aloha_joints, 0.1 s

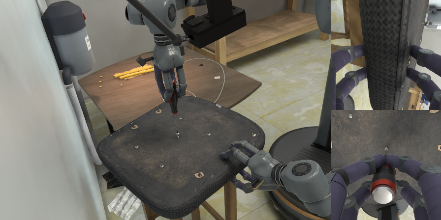R joints 78 55 -71 77 -99 97 -47, 678 -323 380, 0 0 -100, -38 -92 0, 0, tips 23 -10 175, 22 8 174, -22 6 174, -22 -9 174. L joints 39 15 -51 49 -69 67 -101, 647 -111 167, -11 -90 -42, -5 -42 91, 63, tips 22 46 175, 22 -37 175, -22 -36 174, -22 46 175. Torso joints 526. Camera 1243 319 873, -53 -65 -54, -71 69 -14
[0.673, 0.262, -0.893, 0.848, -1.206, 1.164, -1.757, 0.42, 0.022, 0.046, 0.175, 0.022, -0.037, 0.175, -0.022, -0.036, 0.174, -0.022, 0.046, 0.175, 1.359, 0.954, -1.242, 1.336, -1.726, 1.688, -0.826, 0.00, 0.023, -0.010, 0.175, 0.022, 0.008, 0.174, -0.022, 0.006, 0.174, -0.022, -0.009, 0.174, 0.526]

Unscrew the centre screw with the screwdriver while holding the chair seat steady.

[0.681, 0.265, -0.903, 0.855, -1.223, 1.159, -1.746, 0.32, 0.022, 0.015, 0.167, 0.022, 0.005, 0.159, -0.022, 0.007, 0.155, -0.023, -0.003, 0.161, 1.363, 0.950, -1.252, 1.329, -1.722, 1.688, -1.259, 0.00, 0.022, -0.001, 0.171, 0.022, -0.008, 0.166, -0.022, -0.007, 0.167, -0.022, 0.009, 0.165, 0.526]
